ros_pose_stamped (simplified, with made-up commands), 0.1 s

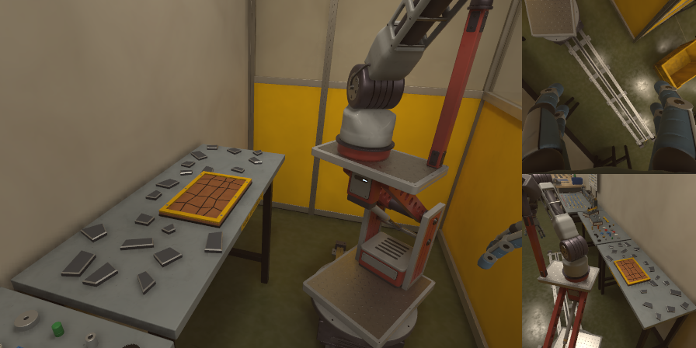R 536 500 240, -17 0 -99, 0 100 0, 126, tips 18 -74 147, 18 74 147, -18 74 147, -18 -74 147. Base. Camera 1050 477 546, -59 -68 -43, -76 65 2
pose: {position: {x: 0.5359, y: 0.5000, z: 0.2399}, orientation: {x: 0.001, y: -0.996, z: -0.001, w: 0.086}}
gripper: {position: 0.1261}
thumb: {thumb_x: 0.0184, thumb_y: -0.0739, thumb_z: 0.1467}
index: {index_x: 0.0184, index_y: 0.0737, index_z: 0.1467}
middle: {middle_x: -0.0184, middle_y: 0.0737, middle_z: 0.1467}
ring: {ring_x: -0.0184, ring_y: -0.0737, ring_z: 0.1467}
base: {forward: 0.0000, left: 0.0000, turn_left: 0.000}

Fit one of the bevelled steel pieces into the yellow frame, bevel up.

pose: {position: {x: 0.5381, y: 0.4996, z: 0.2329}, orientation: {x: 0.001, y: -0.996, z: -0.002, w: 0.086}}
thumb: {thumb_x: 0.0184, thumb_y: -0.0738, thumb_z: 0.1467}
index: {index_x: 0.0184, index_y: 0.0736, index_z: 0.1467}
middle: {middle_x: -0.0184, middle_y: 0.0736, middle_z: 0.1467}
ring: {ring_x: -0.0184, ring_y: -0.0736, ring_z: 0.1467}
base: {forward: -0.0001, left: -0.0001, turn_left: 0.000}
